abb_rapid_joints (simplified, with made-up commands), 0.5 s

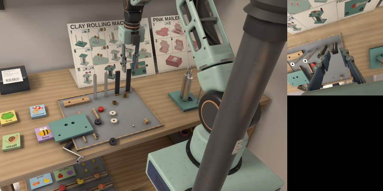R joints 2 43 -2 78 1 59 -3, 618 -29 147, 0 0 -100, -2 -100 0, 37. Torso joints 416. Base. Camera -280 430 698, 70 -43 -57, -47 -88 9
MoveAbsJ [1.8,43.2,-1.7,78.1,1.4,58.6,-2.6], v10, fine, tool0;
g_MoveTo 37.0;
Set_torso [416.3];
Set_base [0.0,0.0,0.0];

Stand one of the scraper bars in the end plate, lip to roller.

MoveAbsJ [1.8,43.2,-1.7,78.0,1.4,58.7,-2.6], v10, fine, tool0;
g_MoveTo 0.0;
Set_base [-0.2,-0.1,0.0];
